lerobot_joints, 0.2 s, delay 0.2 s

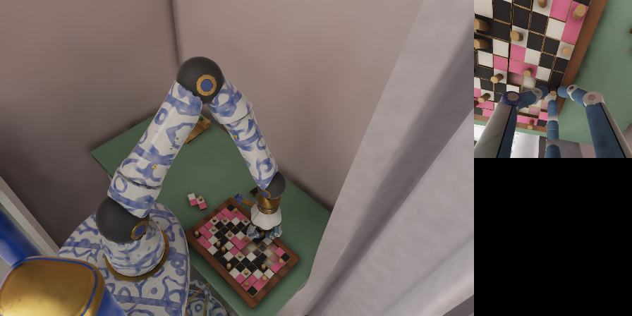R joints 31 43 -38 126 57 30 -60, 218 -324 810, 0 0 -100, 58 -81 0, 18, tips 0 -17 147, 15 9 147, -15 8 147. Torso joints 544. Base. Camera -306 -267 1784, 64 4 -77, 10 -99 3
{"j1.pos": 30.7, "j2.pos": 43.0, "j3.pos": -38.4, "j4.pos": 126.4, "j5.pos": 57.4, "j6.pos": 30.2, "j7.pos": -60.0, "grip.pos": 13, "thumb_x.pos": 0.0, "thumb_y.pos": -17.2, "thumb_z.pos": 146.5, "index_x.pos": 15.2, "index_y.pos": 8.6, "index_z.pos": 146.5, "middle_x.pos": -14.7, "middle_y.pos": 8.1, "middle_z.pos": 146.6, "t1.pos": 543.9, "forward.pos": 0.0, "left.pos": 0.0, "turn_left.pos": 0.0}

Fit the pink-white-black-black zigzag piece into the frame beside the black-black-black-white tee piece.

{"j1.pos": 26.1, "j2.pos": 42.1, "j3.pos": -38.9, "j4.pos": 123.5, "j5.pos": 51.8, "j6.pos": 32.4, "j7.pos": -59.5, "grip.pos": 13, "thumb_x.pos": 0.0, "thumb_y.pos": -17.3, "thumb_z.pos": 146.5, "index_x.pos": 15.4, "index_y.pos": 8.5, "index_z.pos": 146.5, "middle_x.pos": -14.8, "middle_y.pos": 8.2, "middle_z.pos": 146.5, "t1.pos": 543.9, "forward.pos": -0.1, "left.pos": 0.0, "turn_left.pos": 0.0}
